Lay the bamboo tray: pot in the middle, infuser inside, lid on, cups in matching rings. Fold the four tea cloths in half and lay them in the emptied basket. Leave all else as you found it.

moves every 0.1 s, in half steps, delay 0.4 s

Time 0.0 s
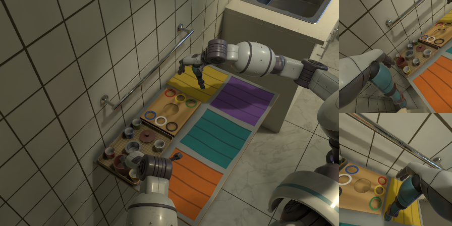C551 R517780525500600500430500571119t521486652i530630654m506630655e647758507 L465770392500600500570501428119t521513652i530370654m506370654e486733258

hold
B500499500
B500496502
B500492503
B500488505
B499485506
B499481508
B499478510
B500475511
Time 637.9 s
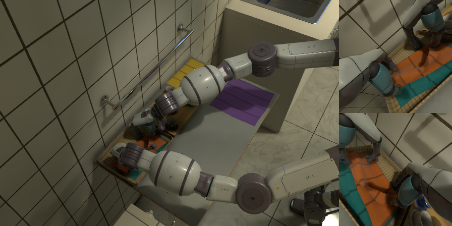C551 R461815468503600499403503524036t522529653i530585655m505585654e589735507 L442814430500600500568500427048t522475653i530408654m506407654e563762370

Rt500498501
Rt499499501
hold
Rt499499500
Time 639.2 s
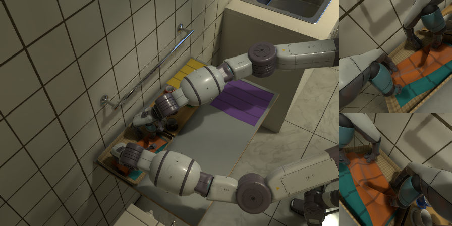C551 R461815468503600499404503527040t521526654i530587655m505587654e589735506 L442814430500600500568500427048t522475653i530408654m506407655e563762370

R483506509t500503500
R483504509t500503499
R485506506
R488506504t500503499
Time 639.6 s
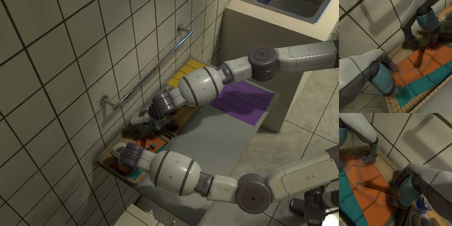C551 R458815469503600499404503527040t521527654i530587655m505587654e589735500 L442814430500600500568500427048t522475653i530408654m506407655e563762370

R492504503t501502500
hold
hold
R498500500500500500500
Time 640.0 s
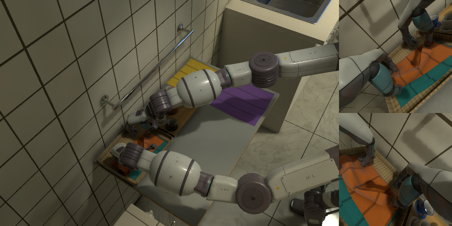C551 R455815470503600499404503527038t521529653i530587655m505587654e588736491 L442814430500600500568500427048t522475653i530408654m506407655e563762370

R500498500
R500496500
R500490502
R502486500t500499500
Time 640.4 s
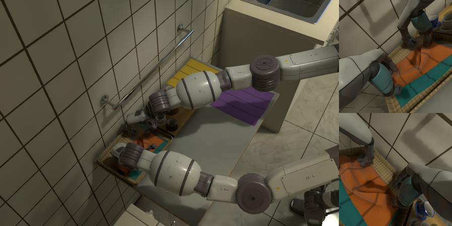C551 R454815471503600499404503527038t521529653i530587655m505587654e588736487 L442814430500600500568500427048t522475653i530408654m506407655e563762370

R506488499500502500500
R512494496497504496500
R516498496497506494500
R513498494497506496500
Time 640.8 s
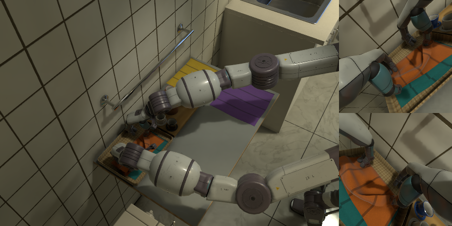C551 R455814471503600499404503527036t522530653i530587655m505587654e588735490 L442814430500600500568500427047t522475653i530408654m506407654e563762370

R508498497
R502498500500500498500
hold
hold
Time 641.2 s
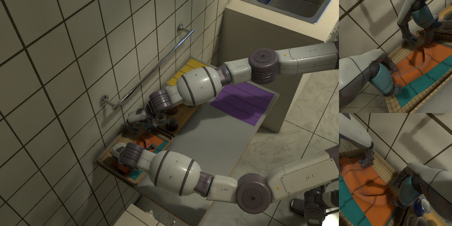C551 R457812470505600498405505530037t521529653i530587655m505587654e588734496 L442814430500600500568500427047t522475653i530408654m506407654e563762370

hold
hold
R502498498500498500500 L500500500
R501492496500494502500 L498496500t500501500
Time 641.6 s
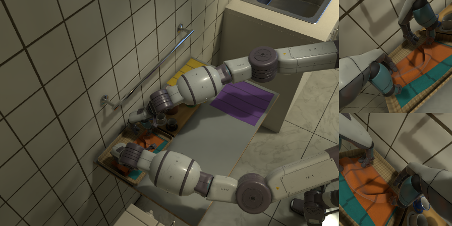C551 R458812469506600498405506531037t521529653i530587655m505587654e588734498 L442814430500600500568500427047t522475653i530408654m506407654e563762370

R501486494500490502500 L498492500
R503484491501488504500 L498490500t500502501
R506486487501484504500 L500488500
R508490485500482502500t500501500i500499500m500499500 L500486500
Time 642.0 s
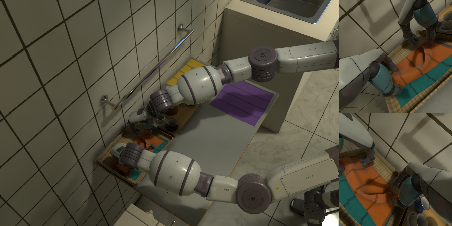C551 R458812469506600498405506530037t521529653i530587655m505587654e588733498 L442814430500600500568500427048t522476653i530408654m506407655e563762370

R508494485500478502500t500503500i500497500 L498484500
R506498483500476502500t500501500i500498500 L498486500
R506500483498476502500t500502500i500498500 L498488498
R507500481498476500500t500505499i500496499m500498500 L497488496
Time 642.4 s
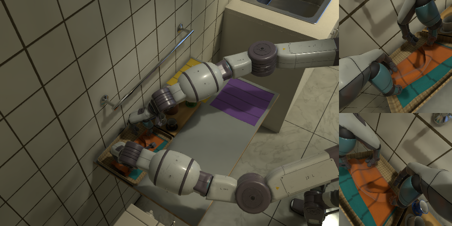C551 R459809467503600499402503521037t521529653i530587655m505587654e588732505 L441812430500600500568499427050t521477653i530408654m506407655e562762370

R509500480498474500500t500501500i500499500 L497486494500502500500
R509502478498474502500t500502500i500497500m500499500 L497488494
R508502483498476502500t500499500i500501500m500499500 L495490493500502500500
R506504485500478500500t500501500i500499500 L495490493500504500500
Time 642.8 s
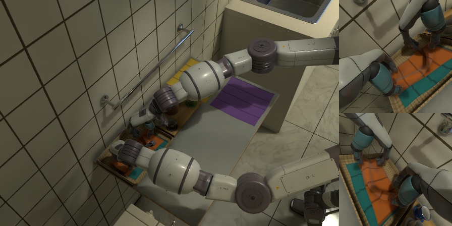C551 R460808463502600500400502502034t522531653i530584655m505586654e589732509 L441809429500600499568499427050t521478654i530408654m506407655e562761370

R504510487500484500500t500505499i500497499m500498500 L497488492
R504518489498490500500t500500501i500499500 L497490492502502500500
R503520495t500502500i500498500 L497490492502502500500
R500520500t500498500i500502500m500499500 L497490494500502500500
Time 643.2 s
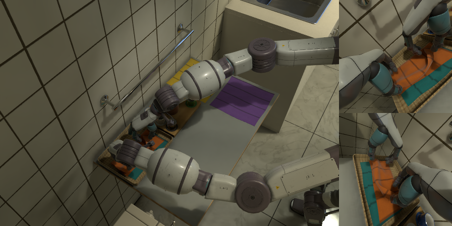C551 R462808459500600500401500483029t522533653i530582654m505585654e590734512 L440806428500600500567500426050t521478654i530408654m506407655e561759369

R500518502t500499500 L497492496500502500500
R500516500i500502500 L497494496500502500500
R500510500 L497496496
R500506500 L498496498
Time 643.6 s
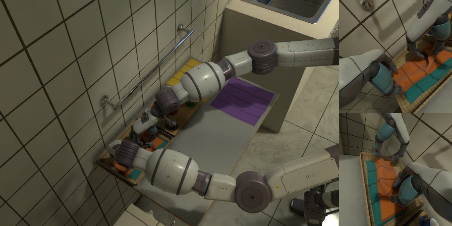C551 R463811457500600500403500477026t522535653i530580654m506583654e590736512 L440804427500600500566500425050t521478654i530408654m506407655e560758369

hold
R500502500
hold
hold
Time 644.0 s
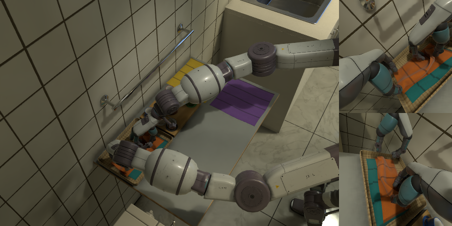C551 R463814457500600500403500477028t521534653i530582654m506582654e590738510 L439802426500600500565500424050t521478654i530408654m506407655e560757369

R500498500501502496500t500502500m500499500
R500498500503502493500t500504500i500496500m500496500
R498496498503502491500t500504500
R498496498502504490500t500504500i500496500m500495500
R498496498503504491500t500504500i500496500m500496500
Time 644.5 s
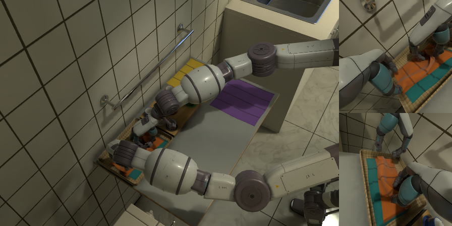C551 R463815458501600500403501477028t521534653i530582654m506582654e590738510 L439802426500600500565500424050t521478654i530408654m506407655e560756370

R500498498503502493500t500502500i500499500m501500500
R500498500501502494500t500505498i500497499m500499499
R500498500501502494500t500502500i500498500m500497500
Rt500502500i500497500
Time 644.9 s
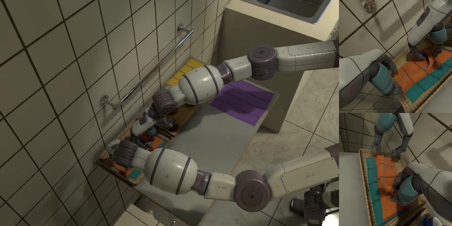C551 R463814457508600501402508480019t522538653i530578654m506577654e589736504 L439802426500600500565500424050t521478654i530408654m506407655e560756370

hold
R500500500i500499500m501500500
Rt500504499i500498500m500499500
Rt500508498i500496499m500498499
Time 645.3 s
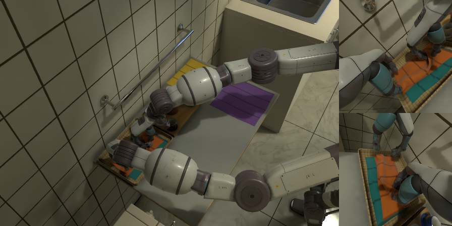C551 R463814458512599502403512481012t522542653i530575654m506575654e588735497 L439802426500600500565500424050t521478654i530408654m506407655e560756370

Ri500495499m500497499
Rt500506499
Ri500498499
Ri500498499m500498500
Rt500503499
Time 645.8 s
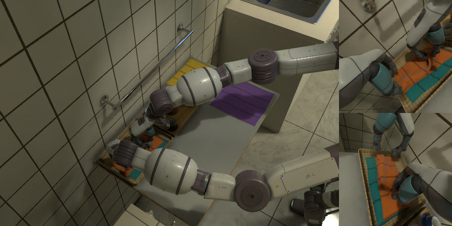C551 R463813457512599502403512481008t522544652i530573654m506573654e588735497 L439802426500600500565500424050t521478654i530408654m506407655e560756370

hold
Ri500497500m500499500
hold
Rt501503499
Rt501504499i500497499m500499500
hold
Ri500496499
Rm500499500
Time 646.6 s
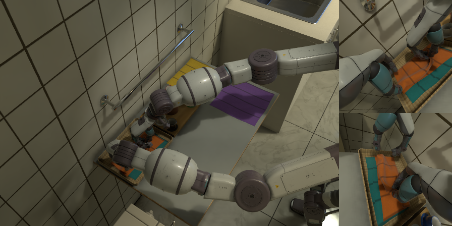C551 R463814457512599502403512481000t521550651i530569654m506569653e588735497 L439802426500600500565500424050t521478654i530408654m506407655e560756370

hold
hold
Rt501505499m500499500
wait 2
Ri499495498
Rm500499499
hold
R500498500500502500500
R502494500500506498500m500499500
R502490500501510496500
R504488499501514496500
R506488499501518496500
R508488501501520494500
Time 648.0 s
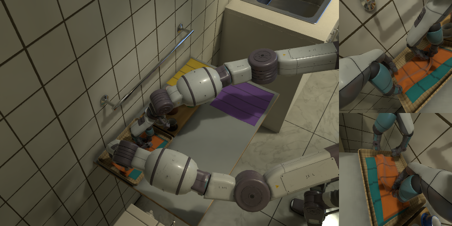C551 R463813457512599502402512483000t521551652i529569654m506567653e588735497 L439802426500600500565500424050t521478654i530408654m506407655e560756370

R508488499499520494500
R506492499500520498500
R506498501500522498500
R510500499500522498500
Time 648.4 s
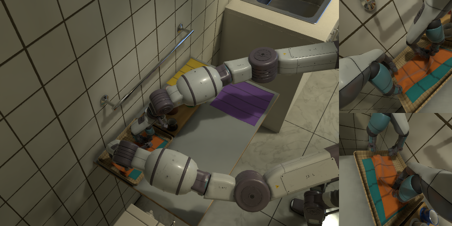C551 R464811457515599502401515492000t521551652i529569654m506567653e588733496 L439802426500600500565500424050t521478654i530408654m506407655e560756370

R510500499500520498500
R508500501502520498500
R508500499500522498500
R510498497500522498500
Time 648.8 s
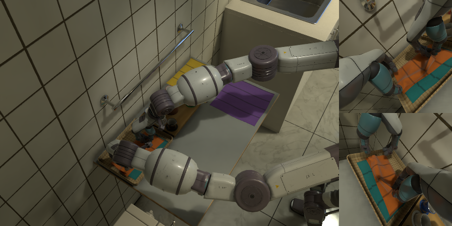C551 R466810457518598498402518510000t521551652i529569654m506567653e588731497 L439802426500600500565500424050t521478654i530408654m506407655e560756370

R510498501500520498500
R508498499500518498500
R506500499502516498500
R506500499502514498500
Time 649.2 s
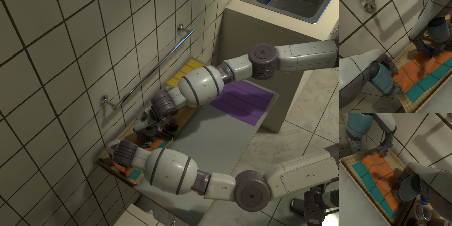C551 R468810457519598495405519525000t521551652i529569654m506566653e588731498 L439802426500600500565500424050t521478654i530408654m506407655e560756370

R504500499500510500500
R502500500500506500500
hold
hold
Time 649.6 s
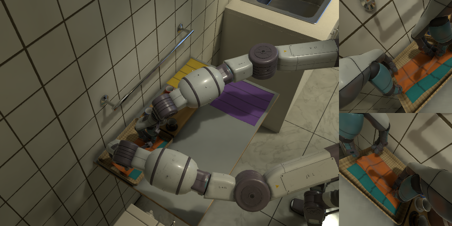C551 R469809457519598492410521537000t521551652i529569654m506566653e587730498 L439802426500600500565500424050t521478654i530408654m506407655e560756370

hold
hold
R500504500
R500508500
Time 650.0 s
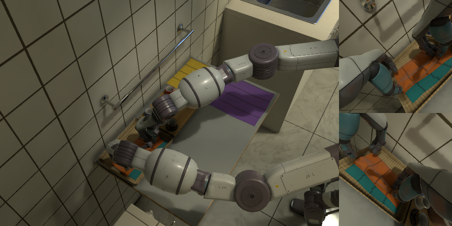C551 R470809456519598492411521541000t521551652i529569654m506566653e587730498 L439802426500600500565500424050t521478654i530408654m506407655e560756370

R502510498
R500508498
R498508500500500502500
R496508501501498504500
R496508503501498504500
